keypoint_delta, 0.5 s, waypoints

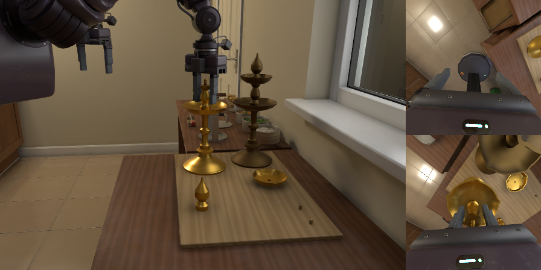R 8 190 915, 0 100 0, 79 0 -61, 42. L -338 125 1064, 0 100 0, 84 0 -55, 110. Base. Camera 409, 0 31 95, 100 -1 0

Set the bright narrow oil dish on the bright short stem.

R505410493454499503545499500 L500500500 B500500500
